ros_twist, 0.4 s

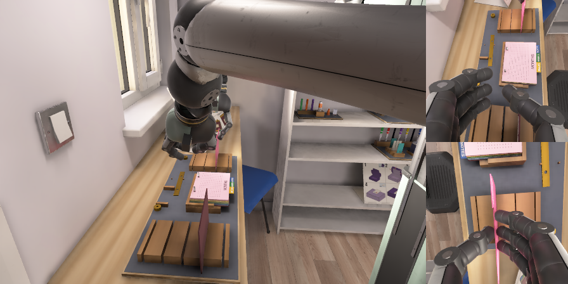R 520 -205 129, 1 23 -97, 100 0 1, 0, tips 0 -11 145, 23 6 147, 0 7 147, -23 5 147. L 563 125 226, 16 -66 -73, -98 -4 -19, 12, tips 0 16 145, 23 -14 146, 0 -14 146, -23 -15 146. Base. Camera 473 642 455, 7 -92 -38, -100 -7 0

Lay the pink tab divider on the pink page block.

right_twist: {linear: {x: 0.000, y: 0.041, z: 0.205}, angular: {x: 0.56, y: -0.01, z: 0.00}}
right_gripper: {position: 0.000}
right_thumb: {thumb_x: 0.000, thumb_y: 0.070, thumb_z: -0.049}
right_index: {index_x: 0.000, index_y: -0.036, index_z: -0.021}
right_middle: {middle_x: 0.000, middle_y: -0.031, middle_z: -0.023}
right_ring: {ring_x: 0.000, ring_y: -0.040, ring_z: -0.024}
left_twist: {linear: {x: 0.040, y: 0.033, z: 0.046}, angular: {x: -0.13, y: 0.39, z: -0.11}}
left_gripper: {position: 0.013}
left_thumb: {thumb_x: 0.000, thumb_y: 0.000, thumb_z: 0.000}
left_index: {index_x: 0.000, index_y: 0.000, index_z: 0.000}
left_middle: {middle_x: 0.000, middle_y: 0.000, middle_z: 0.000}
left_ring: {ring_x: 0.000, ring_y: 0.000, ring_z: 0.000}
cmd_vel: {linear: {x: 0.000, y: 0.000}, angular: {z: 0.000}}
